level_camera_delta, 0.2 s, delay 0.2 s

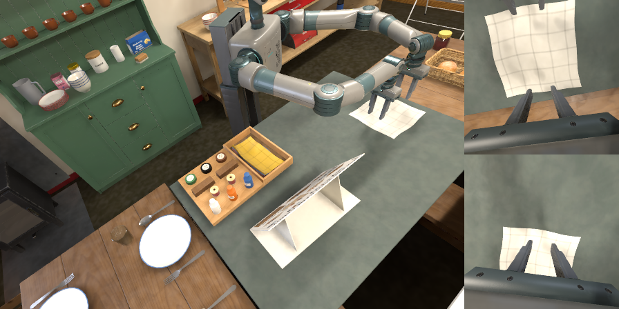R 527 921 940, 0 100 1, -56 -1 83, 49. L 688 920 1053, 1 100 -1, -56 1 83, 49. Base. Camera 985, -15 75 65, 98 19 0

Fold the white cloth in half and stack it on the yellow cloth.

R499508499 L500508499 B500500500
